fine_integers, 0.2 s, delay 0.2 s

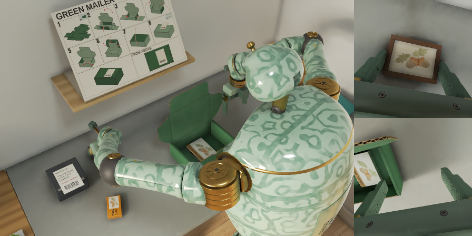R 395 -225 920, 0 1 -100, -14 -99 -1, 94. L 702 229 782, 57 -10 -81, -19 -98 -1, 90. Base. Camera -278 719 1982, 52 -49 -70, -69 -72 -2
39534,-22539,92008,-31226,2150,-22,9427,70197,22861,78171,29340,-2894,9461,8974,0,0,0

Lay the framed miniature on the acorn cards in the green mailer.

39507,-22544,92039,-31225,2149,-27,9427,64033,22112,83381,29643,-2803,9315,8713,1,3,0
